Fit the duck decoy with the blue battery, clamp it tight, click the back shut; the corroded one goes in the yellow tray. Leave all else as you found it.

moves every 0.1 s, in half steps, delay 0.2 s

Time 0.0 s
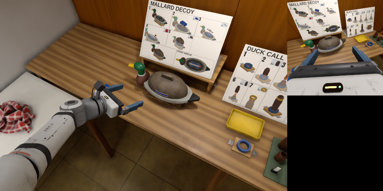C553 R474649365568543559567495426110e433580248

hold
B504500500
B514500500
B526500500
B534500500
B536500500
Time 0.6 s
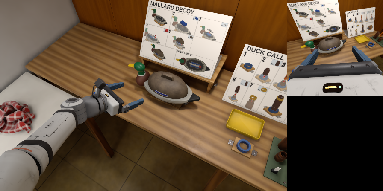C553 R475649369568543559567495426110e433580251

B533500500
B524500500
hold
hold
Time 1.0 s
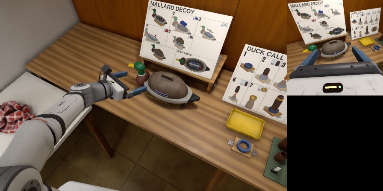C553 R477649384568543559567495426110e436580265

hold
hold
hold
hold
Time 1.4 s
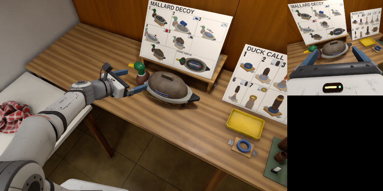C553 R478649385568543559567495426110e437580268

hold
hold
R521510517501518508460
R543522535500540516460
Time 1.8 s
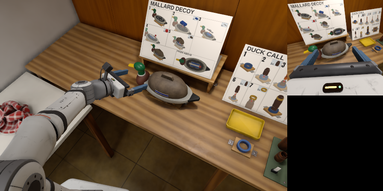C553 R478649385568543559567495426110e437580268

R558536553499556522460
R564540554499564524460
R566540556500566526460
R564542558500568528462
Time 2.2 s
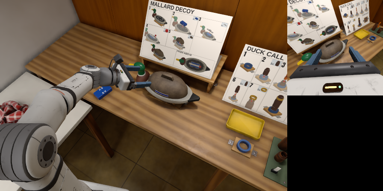C553 R487654393577552536541502409084e437580285

R562542558502568528500
R560540558501568526500
R558538557500566526500
R552538556499560524500
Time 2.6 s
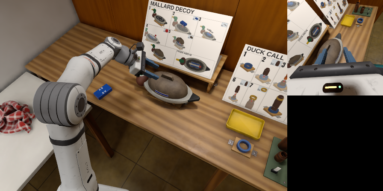C553 R501663405573568496490506401048e443590317

R538538541500544518500
R524534525501526510500
R510518511503512504500
R503506504502504500500
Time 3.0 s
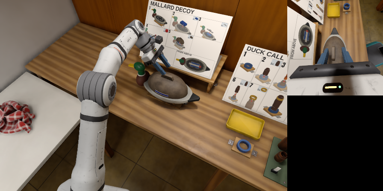C553 R510672415554578470452500412042e454610342

hold
hold
hold
hold
R500498500
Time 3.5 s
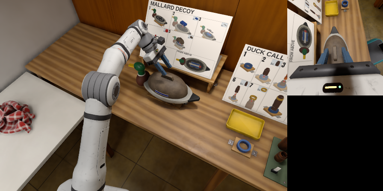C553 R511674416553579469449500414042e456613345

R500496500
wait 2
R500500500
hold
R500510500
R502534502
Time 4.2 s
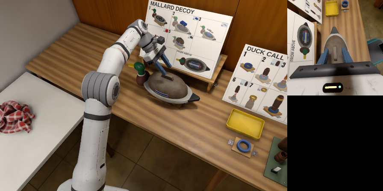C553 R511674416553579469449500414042e456613345

R502550502
R502552502
R500540500500500500465
R500522500
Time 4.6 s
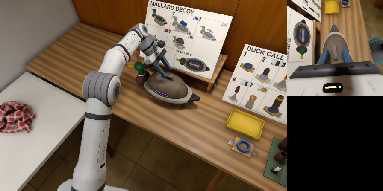C553 R511680417553579469449500414042e457615347

hold
R500500500
hold
hold
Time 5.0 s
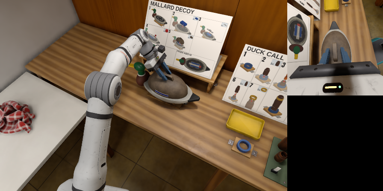C553 R512686417553579469449500414029e457616348

hold
hold
hold
R500468498
R501436496500498500500
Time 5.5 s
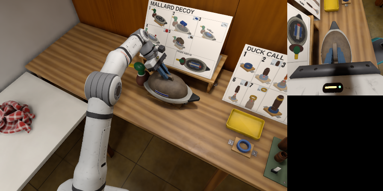C553 R512686417553579469449500414013e457616348

R509416477500494500500
R520426455500488500500
R533452431500482500500
R541478414500476500500
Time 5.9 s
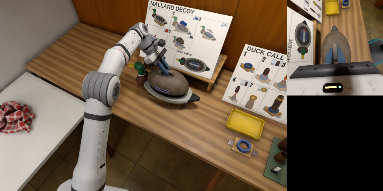C553 R512675415553579470451500413013e457612344

R542494408500474500500
R542498406500474500500
R542500406500476500500
R544500405500476500500
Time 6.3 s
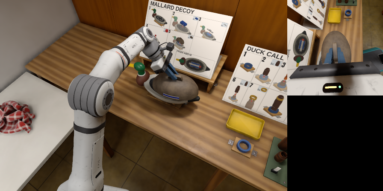C553 R521669398558579479466500406013e456597326

R542504408500474500500
R540512410498474500500
R536536421498478500500
R530562435500484498500
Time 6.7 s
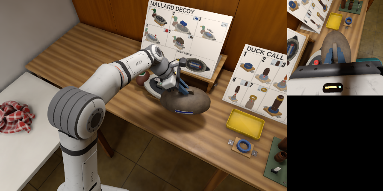C553 R530669378560579491485500401013e454587307

R517586461500490498500
R508598483
R502602498
R500594500
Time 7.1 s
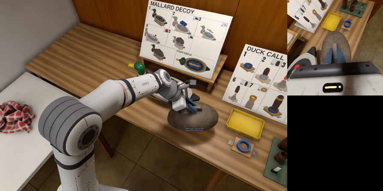C553 R536682364562579499498500400013e455585300

R500570498
R500546498
R498522500
R498508500500498500529
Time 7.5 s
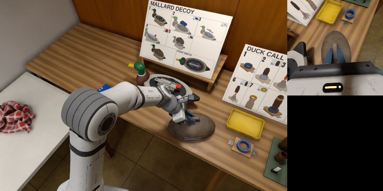C553 R537701364562579498498500400013e462590309

hold
R502500498500500500500
R502500500
hold
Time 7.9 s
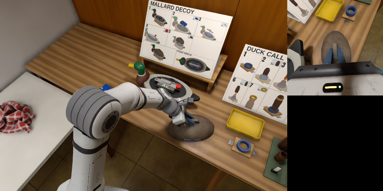C553 R536704363561579499499500400018e463591311

hold
hold
hold
R500468500
R498440502504506499496
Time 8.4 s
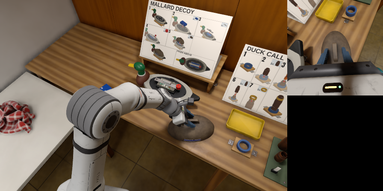C553 R537704363561579499498500400042e463591311

R496434513516526502500
R495450525529546504500
R493472535539562507500
R491488538545572506500
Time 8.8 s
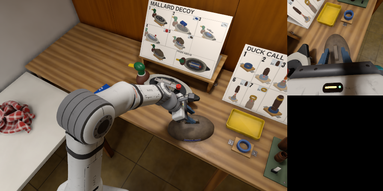C553 R536695364561579498490505401038e460588307

R491496540545578506500
R491498542543578506500
R489498542543578506500
R489496540543578506500
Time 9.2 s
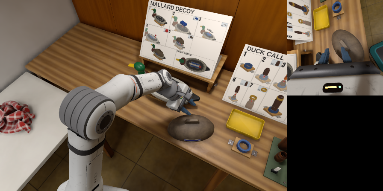C553 R535691372555583494443532425038e461590310

R489496540542580509500
R489496542540580509500
R489498542536580509500
R489498542534582510500
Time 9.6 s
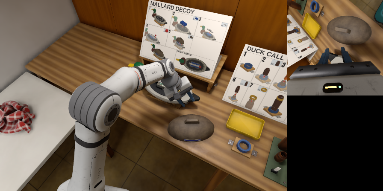C553 R532690381545589491412543482038e463593316

R487496542534582510500
R487496542532582512500
R487496542530584514500
R490498544526584515500
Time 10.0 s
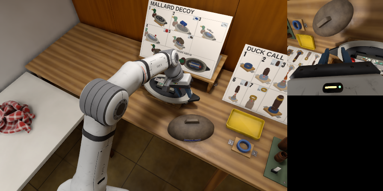C553 R530690390533594490418534547038e466598322

R488498544524584515500
R486496544522586517500
R486494544519584520500
R489498542515578520500
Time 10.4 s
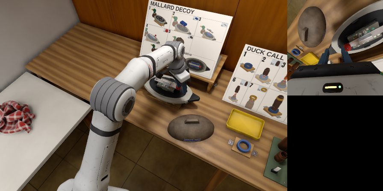C553 R527689400518598493461513591038e470603328

R492508531510558517500
R494518517505534509500
R497514506503516504500
hold
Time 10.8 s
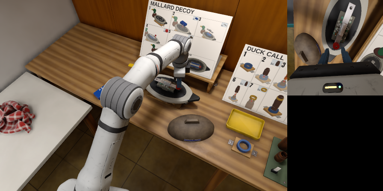C553 R524689408502600499515501599038e475609332

hold
R502516498
R504532497
R504534497
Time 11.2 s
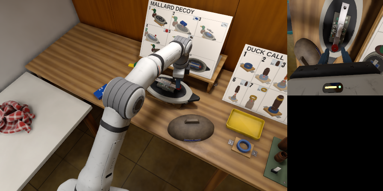C553 R524691409500600500522500597038e475610333

R502526500500500500475
R500516500
hold
hold
